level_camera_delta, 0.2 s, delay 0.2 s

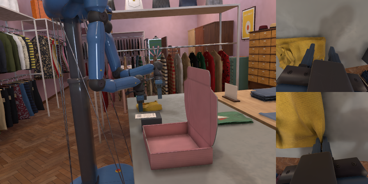R -8 409 1454, 0 98 22, 7 22 -97, 7. L 136 333 1479, 1 98 -20, -10 -20 -98, 42. Base. Camera 430, -1 19 98, 100 7 0

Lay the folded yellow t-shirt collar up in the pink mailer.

R498502499499503488497 L500508493511497500500 B500500500
